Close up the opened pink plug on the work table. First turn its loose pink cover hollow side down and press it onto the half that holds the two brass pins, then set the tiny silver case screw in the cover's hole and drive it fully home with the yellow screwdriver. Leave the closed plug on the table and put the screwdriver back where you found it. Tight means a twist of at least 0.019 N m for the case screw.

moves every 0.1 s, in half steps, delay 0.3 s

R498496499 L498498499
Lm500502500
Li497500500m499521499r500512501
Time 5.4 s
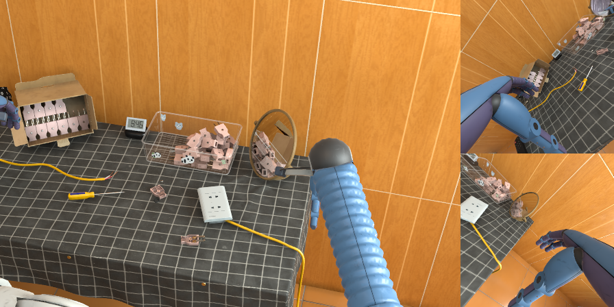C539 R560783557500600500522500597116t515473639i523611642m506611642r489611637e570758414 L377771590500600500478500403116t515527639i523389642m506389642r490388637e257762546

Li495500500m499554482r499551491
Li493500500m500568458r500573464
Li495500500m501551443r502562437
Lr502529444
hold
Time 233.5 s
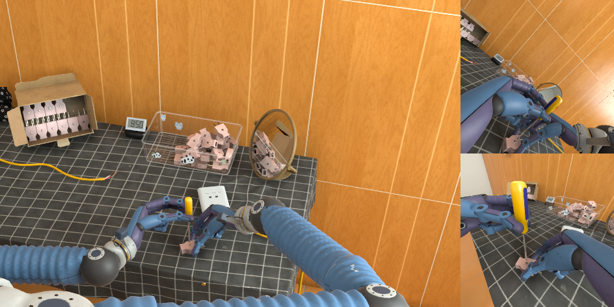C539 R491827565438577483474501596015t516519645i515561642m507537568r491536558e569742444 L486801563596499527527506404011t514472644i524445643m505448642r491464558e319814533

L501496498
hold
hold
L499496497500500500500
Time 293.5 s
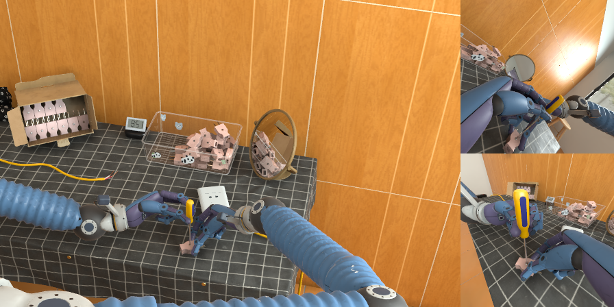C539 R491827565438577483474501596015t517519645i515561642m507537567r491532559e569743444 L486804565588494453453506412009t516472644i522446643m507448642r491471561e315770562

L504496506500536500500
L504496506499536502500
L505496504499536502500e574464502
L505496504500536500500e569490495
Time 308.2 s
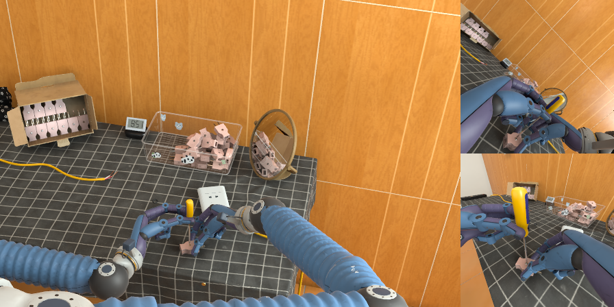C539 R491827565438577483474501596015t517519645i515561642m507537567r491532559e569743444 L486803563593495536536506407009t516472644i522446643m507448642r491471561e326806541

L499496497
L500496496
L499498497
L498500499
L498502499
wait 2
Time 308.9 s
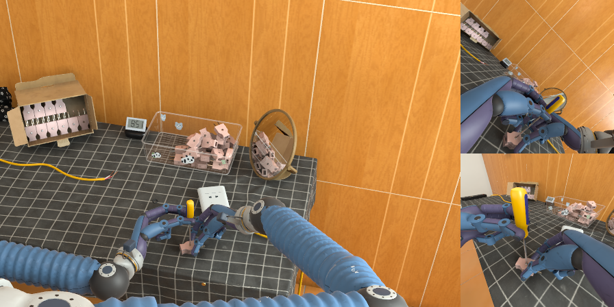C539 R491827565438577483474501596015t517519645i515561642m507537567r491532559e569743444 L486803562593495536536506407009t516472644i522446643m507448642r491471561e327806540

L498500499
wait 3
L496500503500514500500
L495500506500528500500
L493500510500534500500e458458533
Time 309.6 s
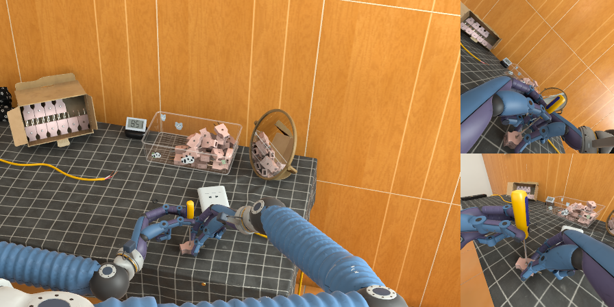C539 R491827565438577483474501596015t517519645i515561642m507537567r491532559e569743444 L486804562593494536536506407009t516471644i522446643m507448642r491471561e327806540

L496500509500536500500
L496498509499536502500
L496498509499536502500
L496500509500534500500
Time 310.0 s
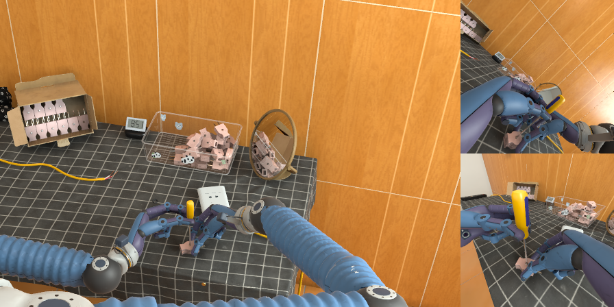C539 R491827565438577483474501596015t517519645i515561642m507537567r491532559e569743444 L486804563598494521521506402009t517471644i522447643m507448642r491471561e321801544

L497498507500530500500
L497498507499526502500e486476516
L497498507499524502500e490482511
L497498505500522500500e494492504
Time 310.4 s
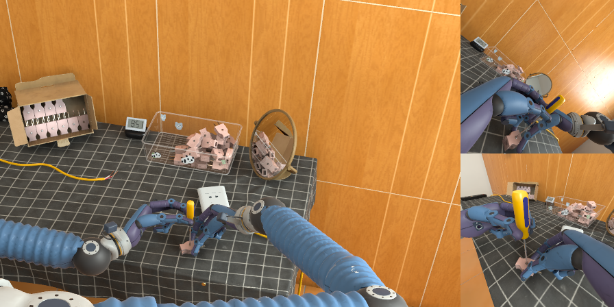C539 R491827565438577483474501596015t517519645i515561642m507537567r491532559e569743444 L486804563600494496496506400009t516472644i522447643m507448642r491471561e314794549

L497498505500520500500
L498498504500518500500
L498498504500516500500
L498498504500516500500
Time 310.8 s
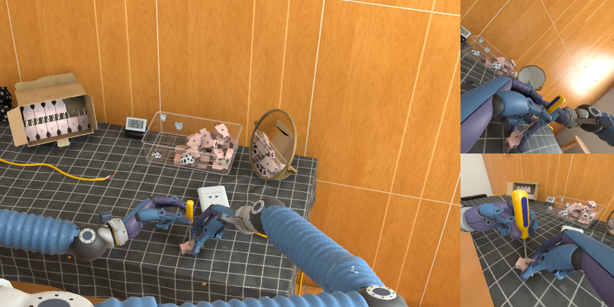C539 R491827565438577483474501596015t517519645i515561642m507537567r491532559e569743444 L486804564598494479479506402009t517472644i522446643m507448642r491471561e310790551

L498498504502516501500
L498496504501514498500
L499498502500514500500
L501498503500514500500
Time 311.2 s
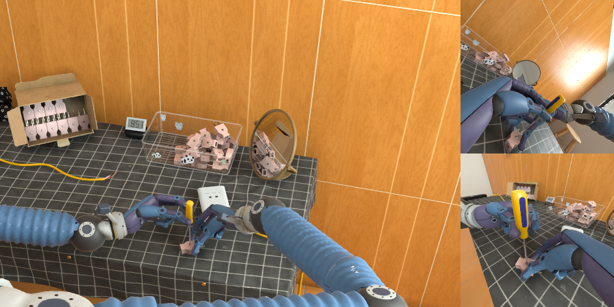C539 R491827565438577483474501596015t517519645i515561642m507537567r491532559e569743444 L486804564595494468469506405009t517472644i522447643m507448642r491471561e309792550

L500498504500514500500e512478517
L501498503500514500500
L499498502500514500500
L499498502500516500500
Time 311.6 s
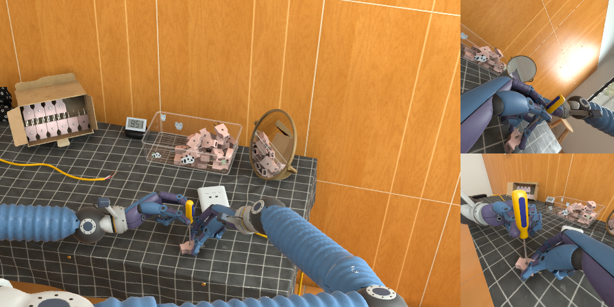C539 R491827565438577483474500596015t517519645i515561642m507537567r491532559e569743444 L486804564590495457457506410009t517472644i522446643m507448642r491471561e310795548

L499498502500516500500
L501498503502516501500
L499498502502516501500
L499498502500516500500
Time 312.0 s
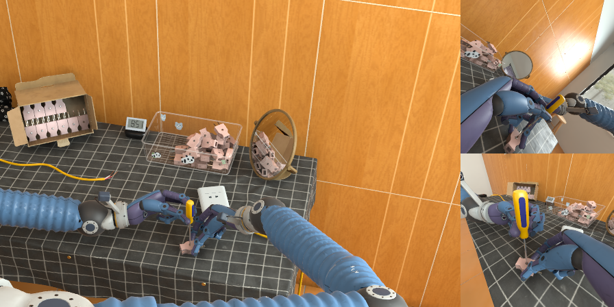C539 R491827565438577483474501596015t517519645i515561642m507537567r491532559e569743444 L487804564585494448448506415009t517472644i522446643m507448642r491471561e313781557

L499498502500516500500
L502498501500516500500
L502496501502516501500
L501496503502516501500
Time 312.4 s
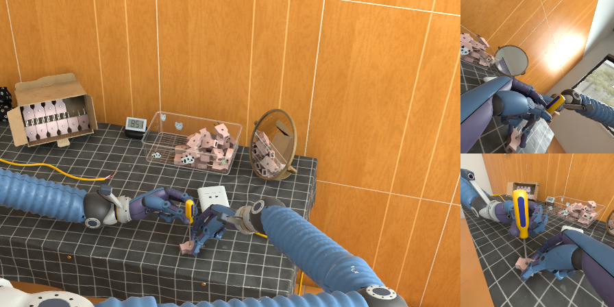C539 R491827565438577483474501596015t517519645i515561642m507537567r491532559e569743444 L486804565579494439439506421009t517472644i522446643m507448642r491471561e319766564

L501496503500518500500
L502496501500520500500
L502496501500520500500
L501496503500522500500
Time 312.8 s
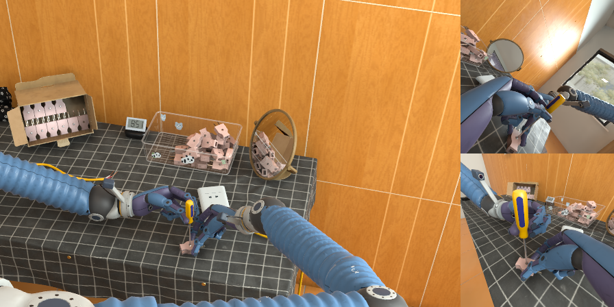C539 R491827565438577483474501596015t517519645i515561642m507537567r491532559e569743444 L487804565571495430431506428009t517472644i522447643m507448641r491471561e326755567

L504496502500522500500e555482500
L504496502502524501500e551498495
L504496500502526501500e548512492
L504496502500528500500e554514488
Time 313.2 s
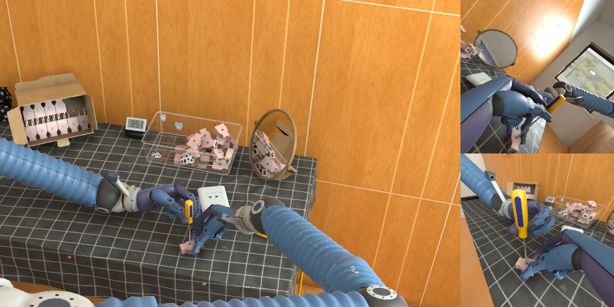C539 R491827565438577483474501596015t517519645i515561642m507537567r491532559e569743444 L487804565560494421421506439009t517472644i522447643m507448642r491471561e335748568

L505498503500530500500
L507496503500532500500
L506496501500530500500
L503496499500520500500
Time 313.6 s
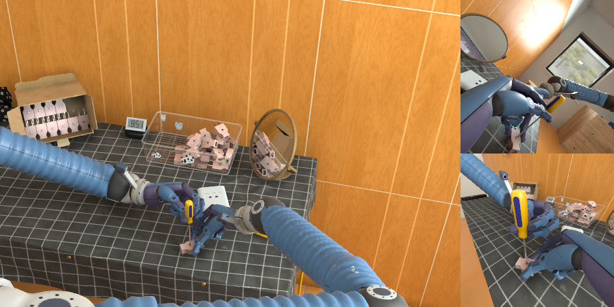C539 R491827565438577483474501596015t517519645i515561642m507537567r491532559e570743444 L487804565545495411411506455009t517472644i522447643m507448642r491471561e344747567

hold
hold
hold
hold
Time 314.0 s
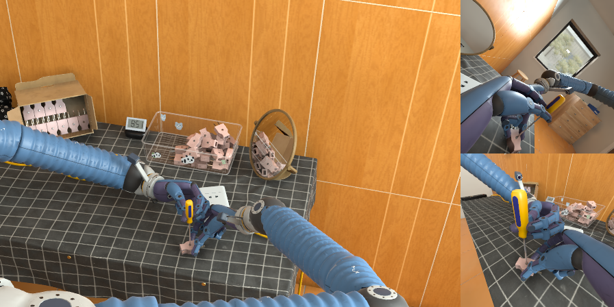C539 R491827565438577483474500596015t517519645i515561642m507537567r491532559e569743444 L487804565526495404404506473009t517472644i522447643m507448642r491471561e357747565

hold
hold
L499498497
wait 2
L499496497
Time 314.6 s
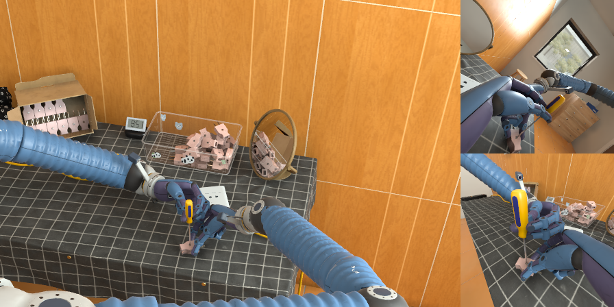C539 R491827565438576483474500596015t517519645i515561642m507537567r491532559e570743444 L487804565526495404404506474009t517472644i522447643m507448642r491471561e357747565

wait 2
L497476496
L491456496503502499500
L475454493514504498500e474470512
L461468488527508499500e463470513
L452482489533510500500
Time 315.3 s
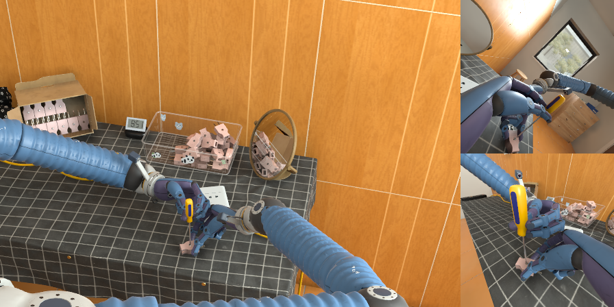C539 R491827565438576483474500596015t517519645i515561642m507537567r491532559e570743444 L487802565526495404404506474009t517472644i522447643m507448642r491471561e357746565

L452488493536512499500
L458494500537512497500e481468507
L466498506537512497500e485482504
L472504513536510499500e490482502
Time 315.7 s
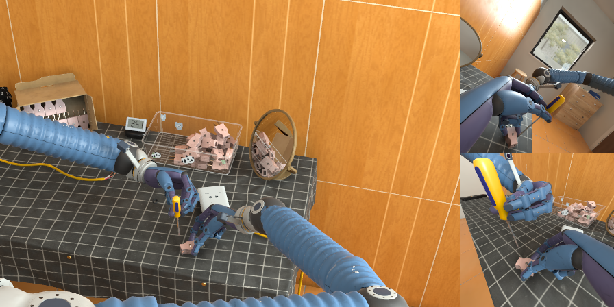C539 R491827565438577483474500596015t517519645i515561642m507537567r491532559e570743444 L479797563521513403402511481009t517472644i522447643m507448642r491471561e348737568

L473504516536510499500
L473506516536512499500e496478500
L473504516538512500500e493482501
L471508515538510500500
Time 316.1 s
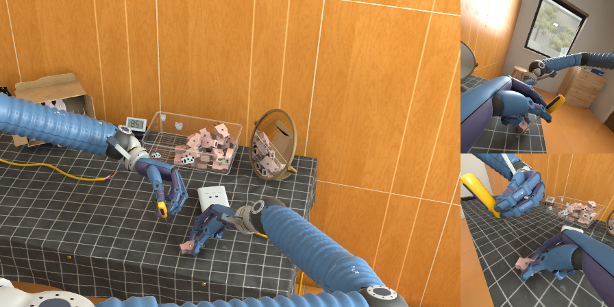C539 R491827565438577483474501596015t517519645i515561642m507537567r491532559e570743444 L472800565514538408402515492009t517472644i522447643m507448642r491471561e343730570

L474504514537510497500
L473506511536512499500
L472508513536512499500e491478500
L472508513536512499500e482488500
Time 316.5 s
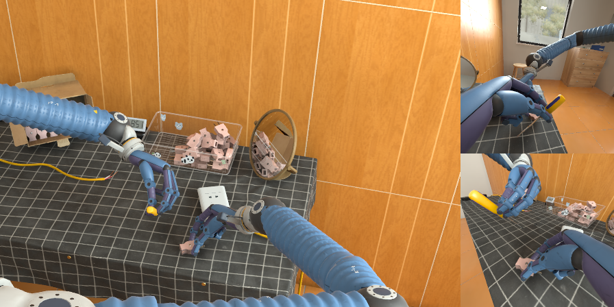C539 R491827565438577483474501596015t517519645i515561642m507537567r491532559e570743444 L466803570507561421401517504009t517472644i522447643m507448642r491471561e339724571

L473510511536510499500e488484501
L479510508536510499500
L481512507538510498500
L487520500538512500500e503484499
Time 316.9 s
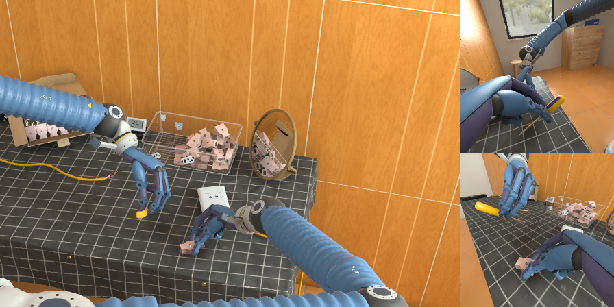C539 R491827565438577483474501596015t517519645i515561642m507537567r491532559e570743444 L460807573502579438402515516009t517472644i522447643m507448642r491471561e335717571

L492522498536512499500e500498500
L496528494536510499500
L497528492537510497500
L498526490537510497500e517480497
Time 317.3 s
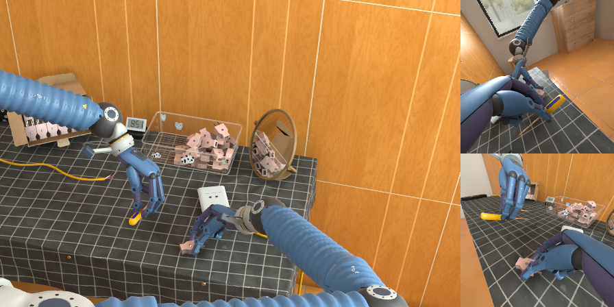C539 R491827565438577483474500596015t517519645i515561642m507537567r491532559e569743444 L457812576499592462404510527009t517472644i522447643m507448642r491471561e333710571

L498530490534510498500e516496499
L498534495524508500500e508522502
L499534497e505544504
L498522499e503540504
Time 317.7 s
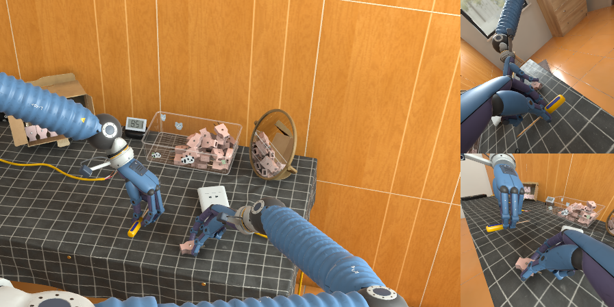C539 R491827565438577483474500596015t517519645i515562642m507537567r491532559e570743444 L457819576498599487407503536009t517472644i522447643m507448642r491471561e334706570

Le504522502
L498494499
hold
hold
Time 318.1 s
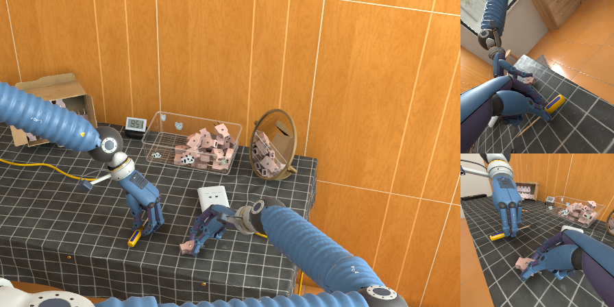C539 R491827565438577483474501596015t517519645i515561642m507537567r491532559e570743444 L457825576498600494408500538009t517472644i522447643m507448642r491471561e334710571

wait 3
L499500497
L499504497
L498504499
L498502499
